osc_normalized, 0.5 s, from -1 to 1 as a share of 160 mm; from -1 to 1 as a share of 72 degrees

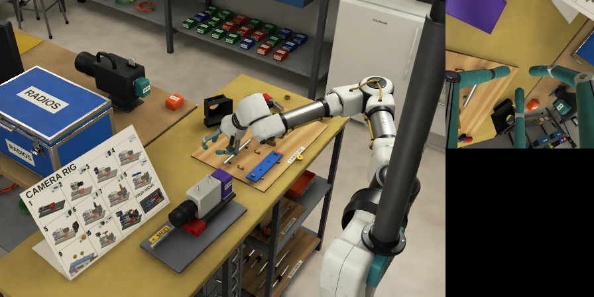R 639 -308 189, 57 -10 -81, 82 2 57, 33, tips 0 -24 199, 20 11 199, -20 11 199. Base. Camera -165 778 1300, 44 -63 -64, -81 -58 1

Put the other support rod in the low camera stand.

[0.075, -0.615, -0.323, 0.005, 0.100, -0.013, 0.60, 0.000, 0.000, 0.000, 0.000, 0.000, 0.000, -0.008, 0.006, 0.000, 0.000, 0.000, 0.000]
